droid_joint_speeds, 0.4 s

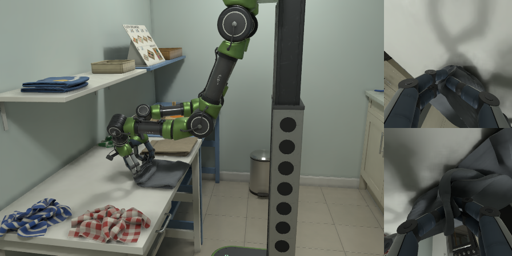R joints -18 18 70 40 -69 150, 510 42 868, -38 24 -89, -64 -76 6, 0, tips 0 -5 141, 12 12 146, -12 12 146. L joints 1 14 79 27 -85 139, 516 181 868, -37 0 -93, 66 -71 -26, 0, tips 0 5 141, 12 -9 145, -12 -5 143. Torso joints 728. Base. Camera -10 1448 1451, 20 -94 -28, -98 -20 -3

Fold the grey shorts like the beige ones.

[-0.04, -0.25, 0.61, -0.07, -0.10, 0.17, 1.00, 0.000, 0.000, 0.000, 0.000, 0.000, 0.000, 0.000, 0.000, 0.000, 0.00, -0.23, 0.58, 0.00, -0.15, 0.08, 1.00, 0.000, 0.000, 0.000, 0.000, 0.000, 0.000, 0.000, 0.000, 0.000, 0.000, 0.000, 0.000, 0.000]
